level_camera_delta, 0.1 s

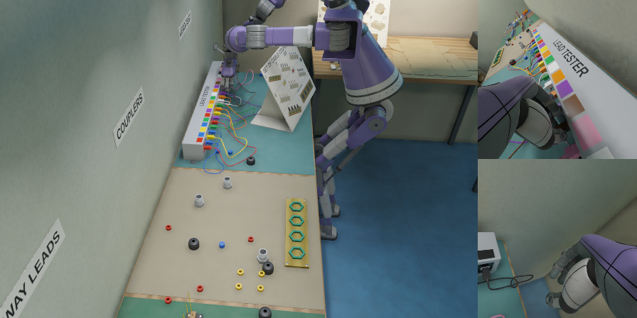R 51 786 2034, 0 100 2, -56 -2 83, 21, tips 15 29 124, 24 64 125, 6 64 125, -10 40 66. L -67 912 1762, -4 100 0, 10 0 100, 8, tips 14 -35 124, 24 -57 125, 6 -58 125, -10 -43 55. Base. Camera 966, 0 60 80, 100 1 0

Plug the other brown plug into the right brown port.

R500500500500500500499t500500500i500500500m500500500r500500500 L496501501501500509492t502480492i498511496m499510495r500501500 B500500500
